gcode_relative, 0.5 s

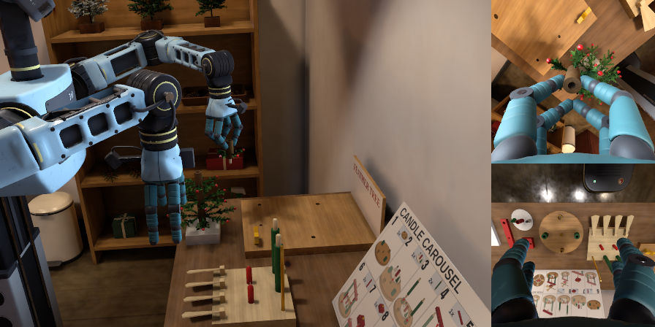R 376 -328 356, 0 0 -100, 0 100 0, 112, tips 19 -66 131, 19 66 131, -19 66 131, -19 -66 131. L 476 186 295, 2 0 -100, -71 -70 -1, 15, tips 18 15 130, 19 -16 130, -19 -5 127, -19 6 127. Base. Camera 489 -1039 752, 3 92 -39, 100 -6 -5

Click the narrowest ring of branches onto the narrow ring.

T1 G91 G1 X-0.3 Y0.3 Z0.2
T2 G91 G1 X-73.6 Y1.2 Z-10.9 A0.0 B0.0 C0.0 S0.5
T2 M100 (thumb) 1.0 0.7 0.8
T2 M100 (index) -1.0 0.5 -0.3
